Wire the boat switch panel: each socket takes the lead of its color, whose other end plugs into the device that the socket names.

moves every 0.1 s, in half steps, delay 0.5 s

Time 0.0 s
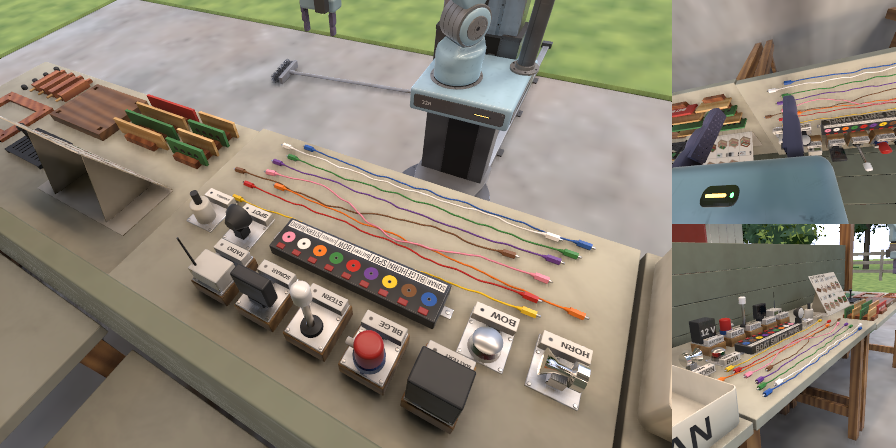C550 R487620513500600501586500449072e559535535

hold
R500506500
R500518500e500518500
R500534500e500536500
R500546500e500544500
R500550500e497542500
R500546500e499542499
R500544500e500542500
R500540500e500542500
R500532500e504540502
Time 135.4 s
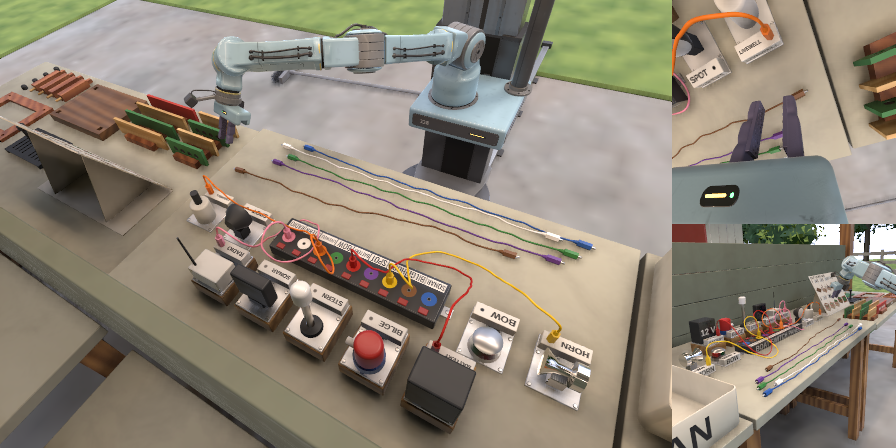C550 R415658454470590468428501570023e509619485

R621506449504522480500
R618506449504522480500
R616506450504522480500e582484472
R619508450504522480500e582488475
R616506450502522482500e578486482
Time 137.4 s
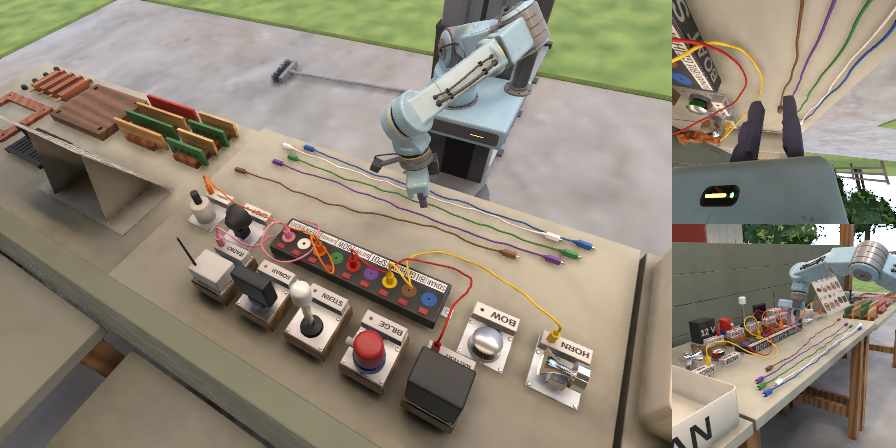C550 R544665397524596486519510598023e593602457

R580544464502514487500
R549552477
R523546487
R512534495
R503516500
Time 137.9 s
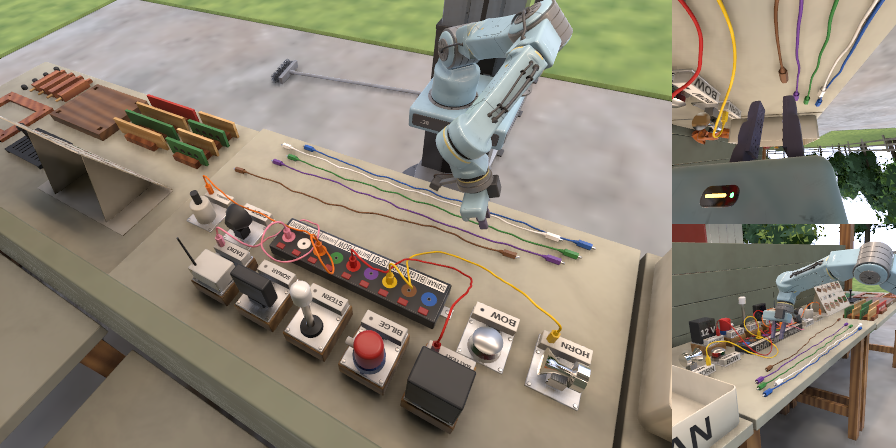C550 R573670384536592482538503592023e601603457

R500504500
hold
hold
hold
hold
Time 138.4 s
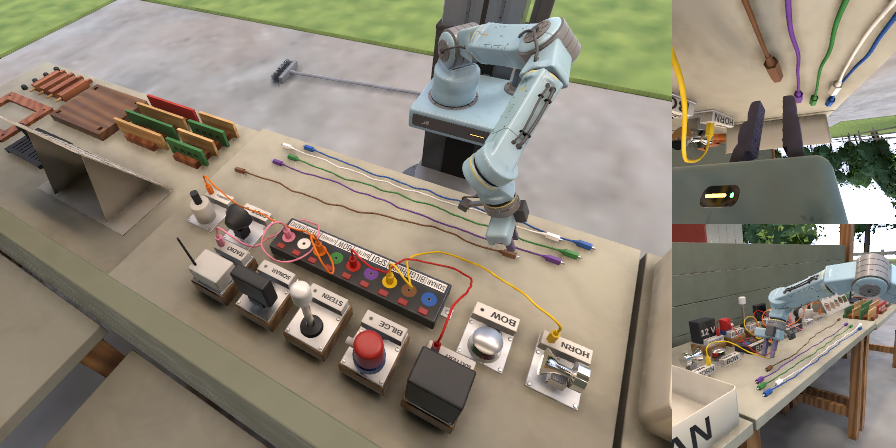C550 R586681379539590481544500590023e607611455

R499500501
hold
R499500501
hold
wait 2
R501518501
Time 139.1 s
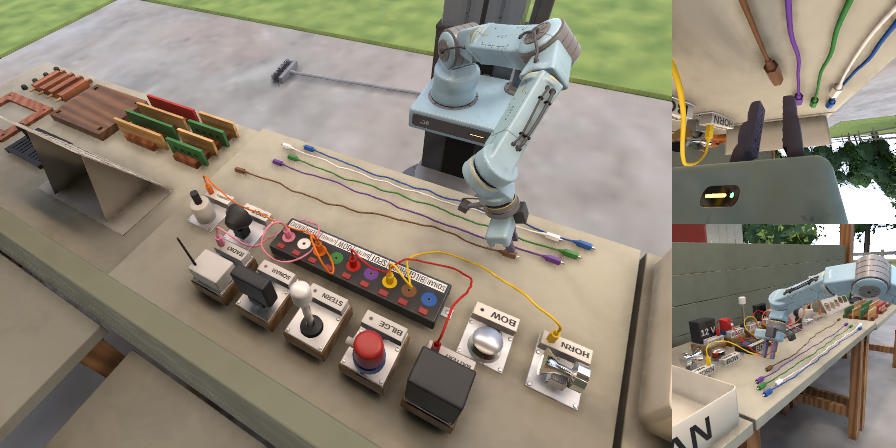C550 R586682379539590481544500590023e607611454

R501538504
R500544503
R499538501
R500530500
R500522500
R500510500
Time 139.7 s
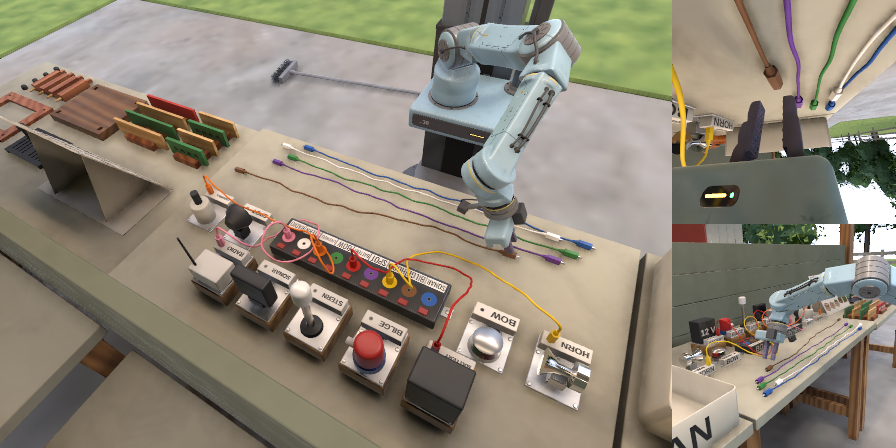C550 R586686379539590481544500590023e607613454

hold
R500506500500498500477
hold
hold
hold
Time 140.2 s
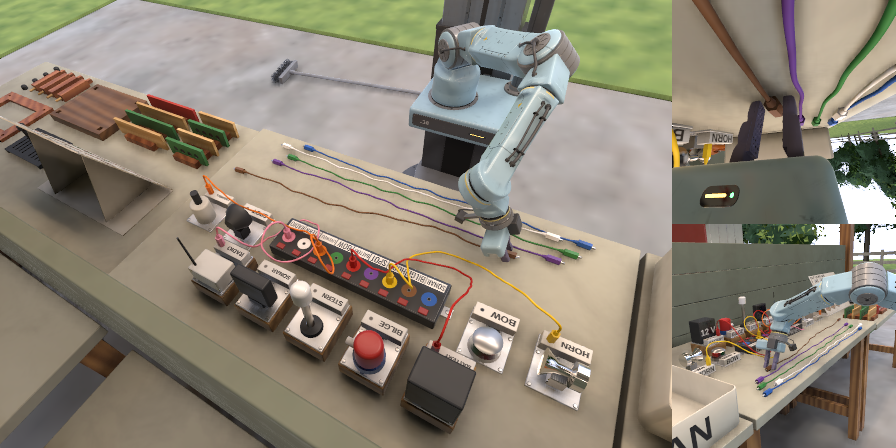C550 R586692379539590481544500590023e607617453

hold
hold
hold
hold
R500482500500500503500
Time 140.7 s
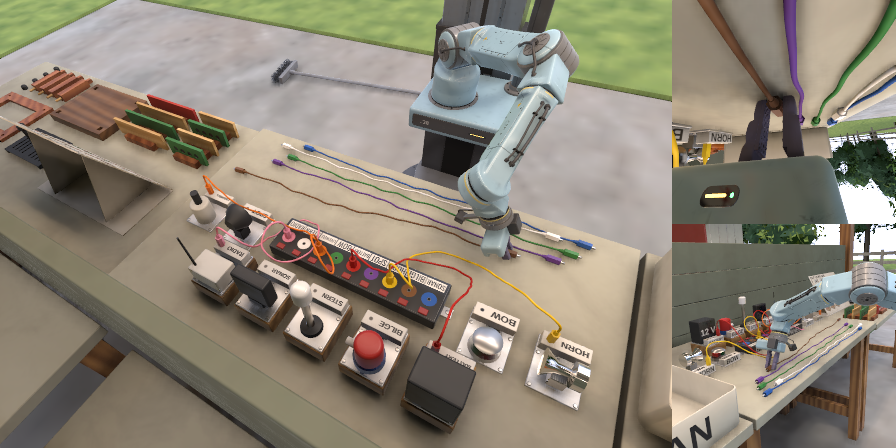C550 R586692379540590481543500590015e607617452

R499458501500498506500e511482509
R494434500496486520500
R487426498491476535500
R473424494489472542500
R458430492490472543500
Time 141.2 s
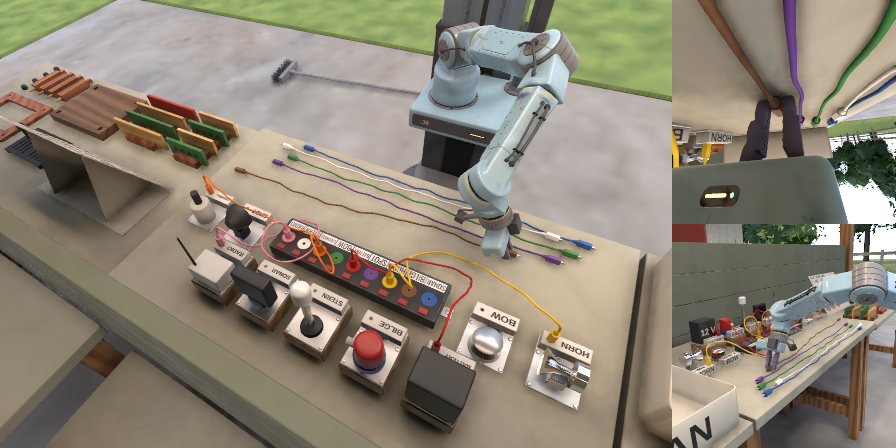C550 R585692379540590481543500590015e607617452

R441442485490470543500
R430452482490470543500
R420460480489470545500
R420466480488472543500
R419466478488472543500e499526487
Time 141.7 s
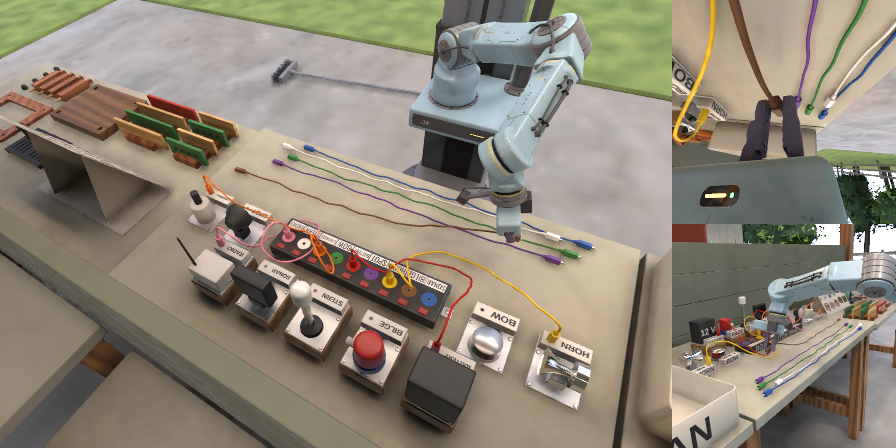C550 R580672378515597480522517596015e614610457

R418466477489470545500
R419468473489470545500
R421468471489472542500
R420470470489472542500
R420474467489470545500
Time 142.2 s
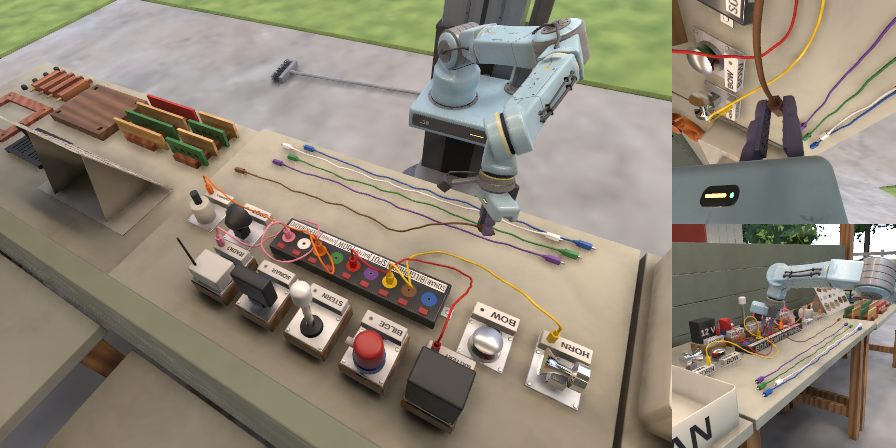C550 R562662373486595471489528595015e614612456

R424478460489470545500
R426486456489470545500
R435504456488470543500
R444526458489470542500e483562483
R463550471491472541500e502584485
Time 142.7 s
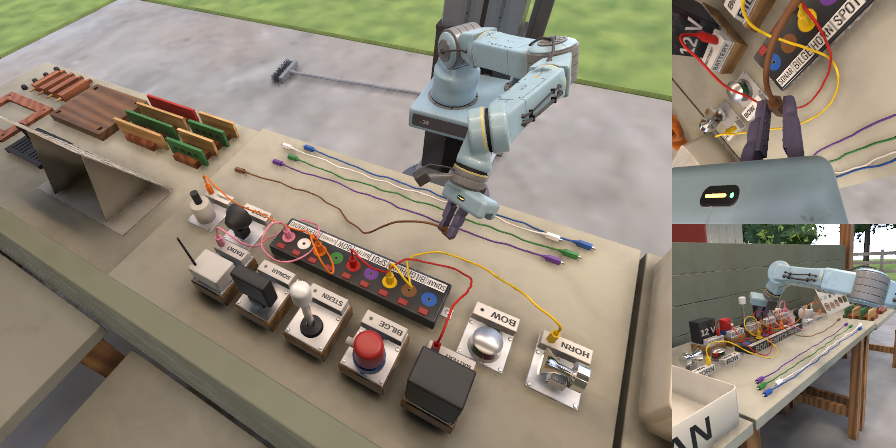C550 R540653365462580455452525584014e610619452

R483564483489474539500e520594490
R496568493491484526500e520568496
R497568497
R499556499
R501542499
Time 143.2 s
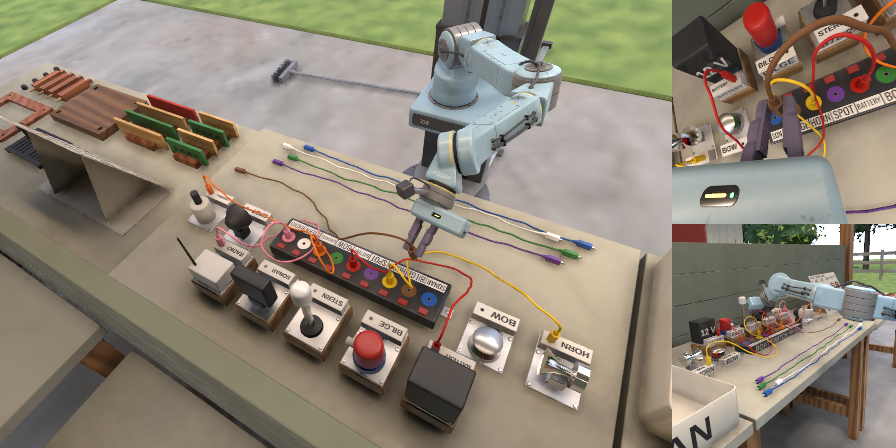C550 R523654354450557435424507564014e603630447

R501522501
hold
hold
hold
R501500499501500501500
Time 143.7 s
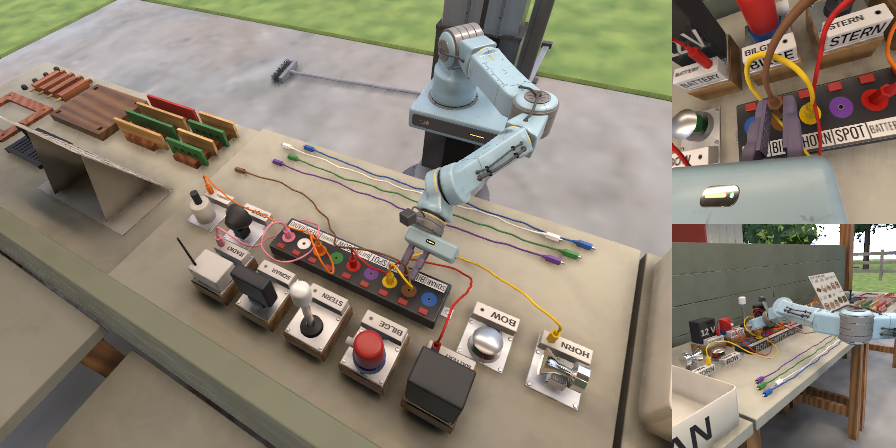C550 R522672352449546427418498557014e606648446

hold
R499506501
R497514503
R499516501
R501512499
R507508496
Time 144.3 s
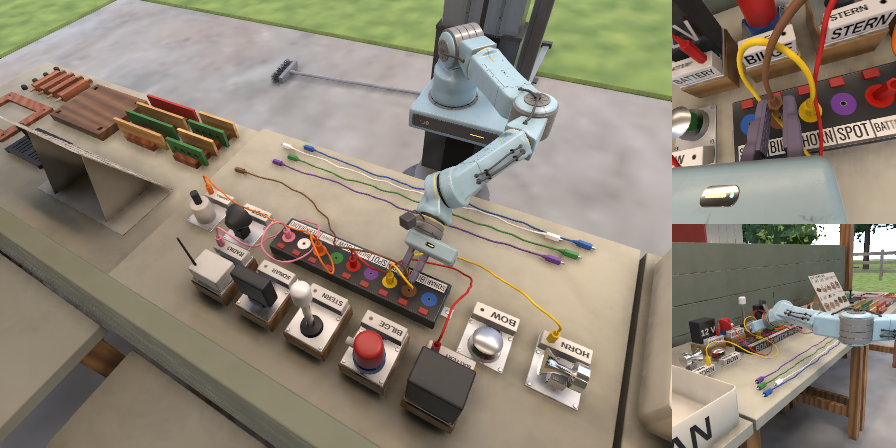C550 R522673352449546428418497556014e606649446

R515504492
R513500494
hold
hold
R500504500
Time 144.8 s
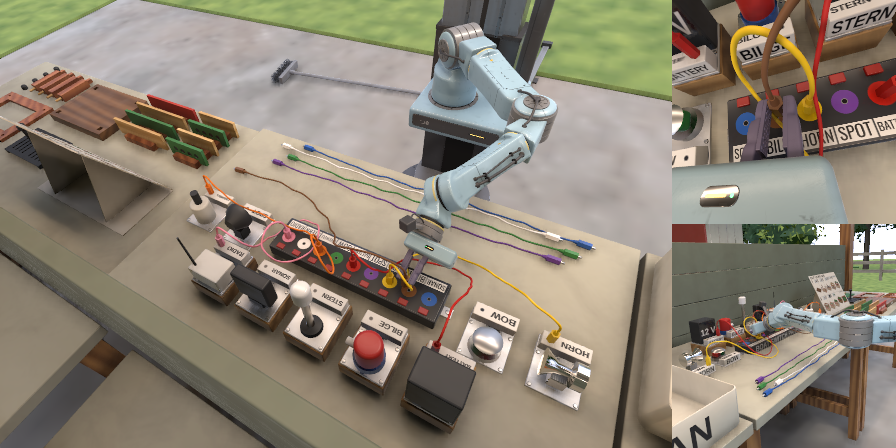C550 R522676353449546428418497556014e606650446

R500508500
R500510500
R500512500
R500516500
R500518500
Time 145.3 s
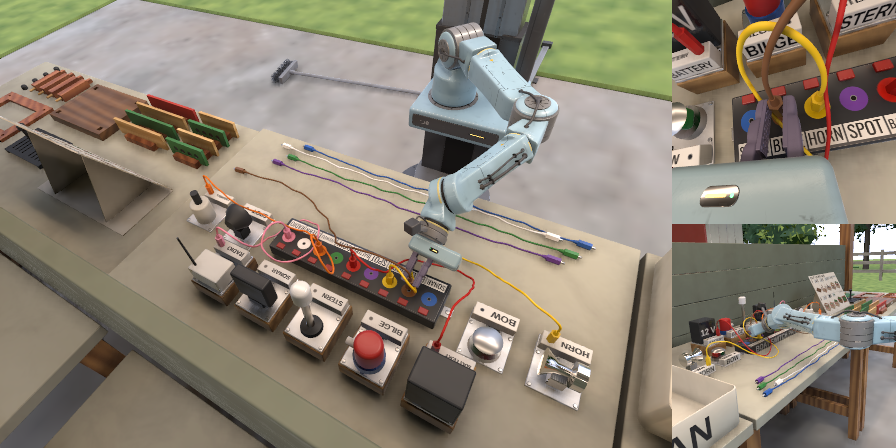C550 R524676352449546428418497556014e607650446

R499516501
hold
hold
R500518500
R500524500
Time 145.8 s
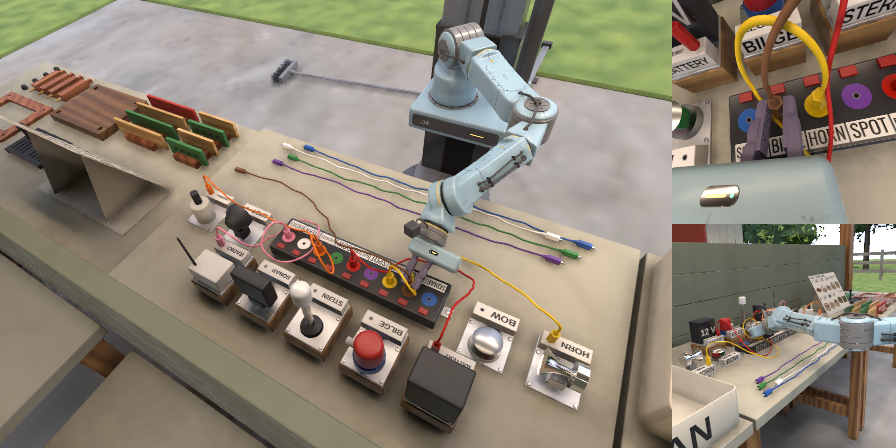C550 R524679351449545427418497556014e607653446

R500526500
R500524500
hold
hold
R500518500
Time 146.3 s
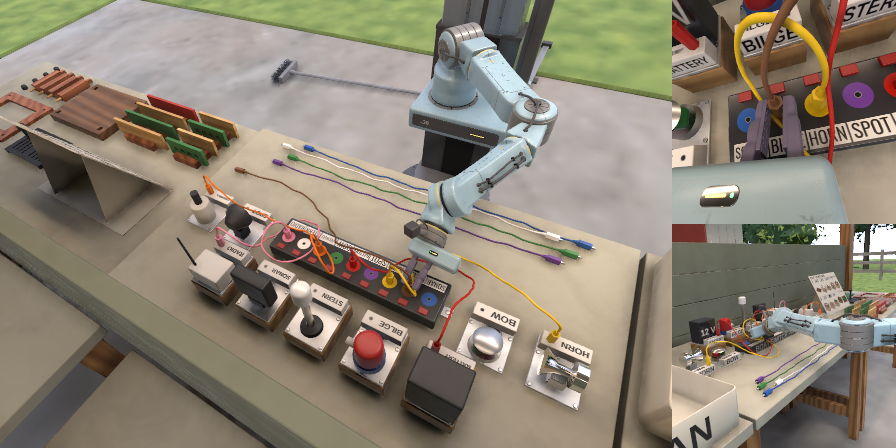C550 R524680352449545427418497557014e607654446

R500512500
R500506500
R500498500
hold
hold
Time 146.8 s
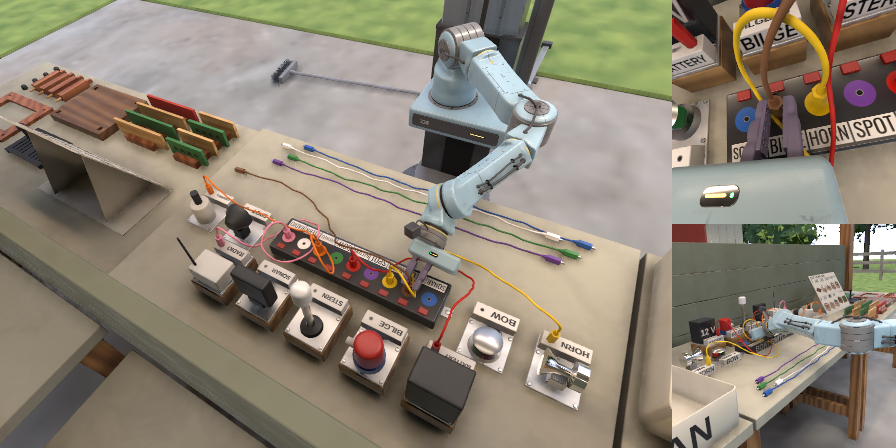C550 R524680352448544427418498557014e607654446

R500496500500500500510
R500496500500500500508
hold
hold
R501502501
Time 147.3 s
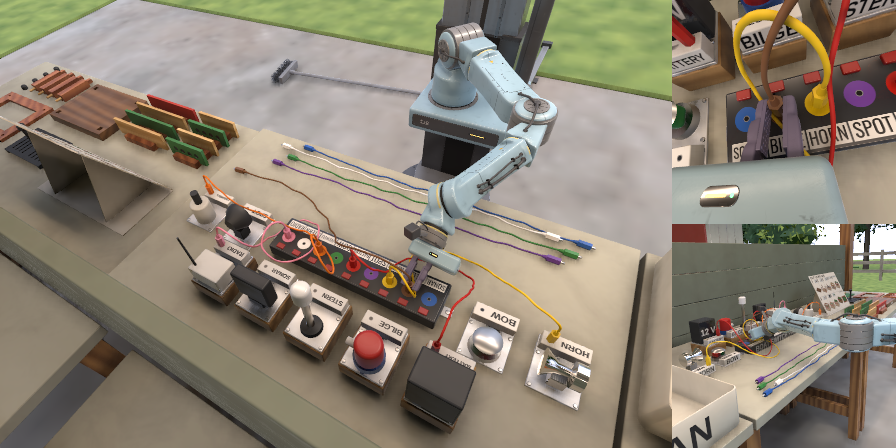C550 R524680351449546428417497556014e607653446

R500502503
R501502507
R510498520
R521490530503500497500e536496508
R532474527515500490500
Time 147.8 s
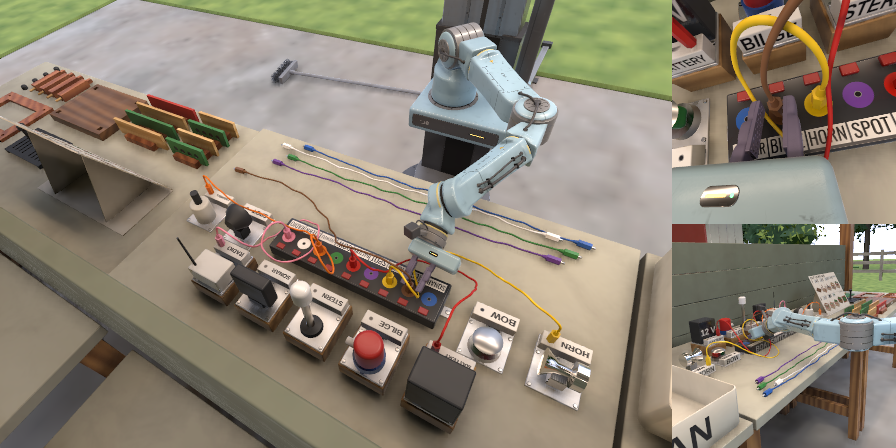C550 R524679352449546428418497556022e607652446

R537462521528500480500
R540448518537500472500
R537448518543502467500
R532452517540508464500e446424502
R527456516533518462500
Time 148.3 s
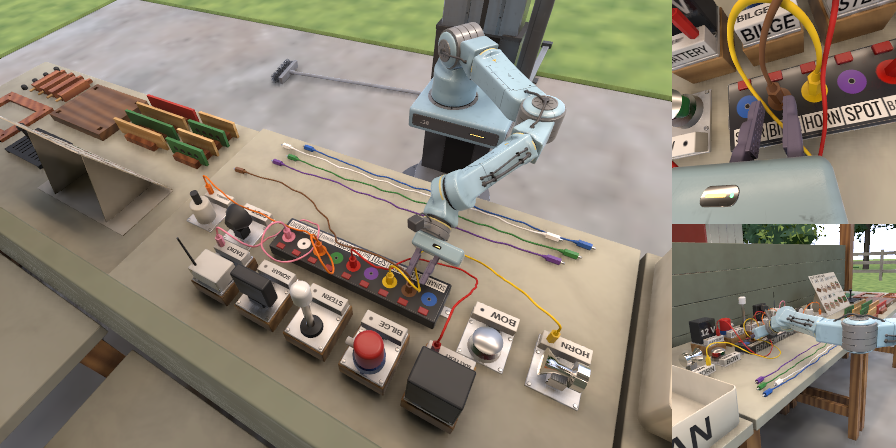C550 R528677357450551430417497556022e613649447

R540458515522530462500
R554456516514538461500
R570472515509540462500
R574490514508542464500
R583504515508542464500
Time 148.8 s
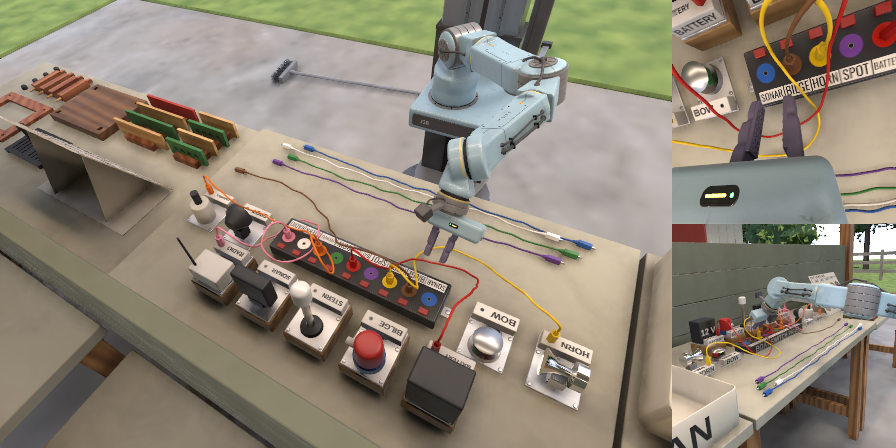C550 R536665361465581453420500560022e606628449

R584512513508542464500
R583514515506544465500
R584516513506544465500
R584518513508542464500
R581518513508542464500
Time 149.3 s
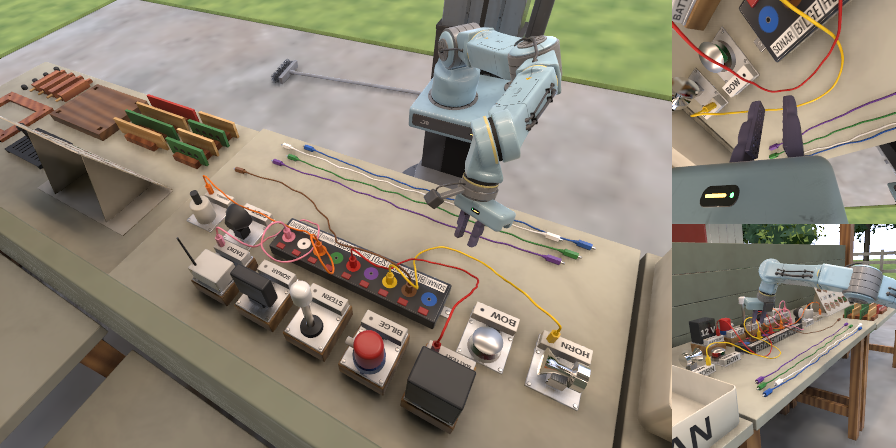C550 R553658366482594472448515584022e600617451

R584516513509542465500
R584516513509542465500
R580516512508542464500
R580520512506542465500e533490513
R576526510506542465500e536494513
